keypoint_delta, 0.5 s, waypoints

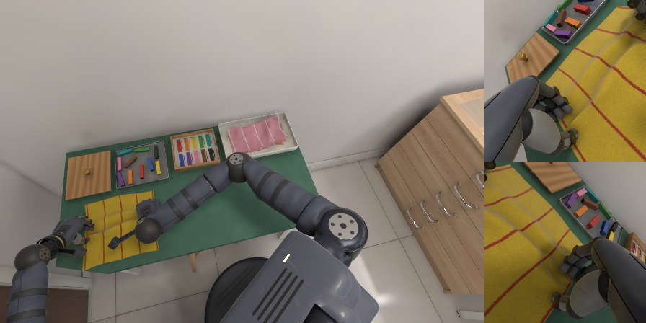R -299 908 250, 0 100 1, -48 -1 88, 31, tips 15 25 124, 21 71 125, 4 72 125, -13 68 122, -28 70 109. L -504 908 193, 0 100 1, 1 1 -100, 22, tips 15 -28 124, 21 -65 125, 4 -66 125, -12 -66 122, -27 -68 109. Base. Camera 924, 3 88 47, 100 -3 0

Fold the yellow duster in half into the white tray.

R498500503496500508505501492t500505500i500497500m500495500r500496500l500496500 L500500500500500504500500495t500500500i500501500m500500500r500500500l500500500 B500500500
